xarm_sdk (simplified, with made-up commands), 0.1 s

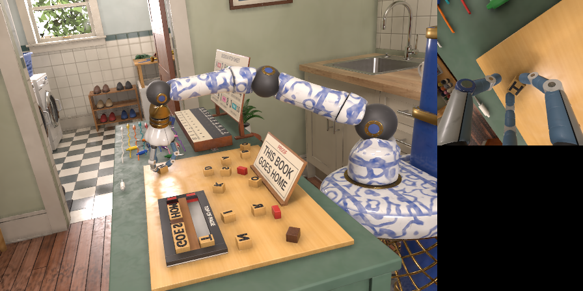R 660 -231 42, 14 -26 -96, -48 83 -29, 37, tips 0 -26 147, 23 13 147, -23 13 147. Base. Camera 645 862 480, -16 -92 -35, -97 21 -11
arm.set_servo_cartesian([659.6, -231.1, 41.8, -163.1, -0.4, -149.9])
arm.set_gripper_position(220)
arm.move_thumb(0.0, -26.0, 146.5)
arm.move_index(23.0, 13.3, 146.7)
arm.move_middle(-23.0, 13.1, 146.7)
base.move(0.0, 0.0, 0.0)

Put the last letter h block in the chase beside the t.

arm.set_servo_cartesian([659.6, -230.8, 40.6, -163.1, -0.4, -149.9])
arm.set_gripper_position(195)
arm.move_thumb(0.0, -23.9, 145.5)
arm.move_index(19.7, 11.3, 145.3)
arm.move_middle(-19.6, 11.1, 145.3)
base.move(-0.1, -0.1, 0.0)
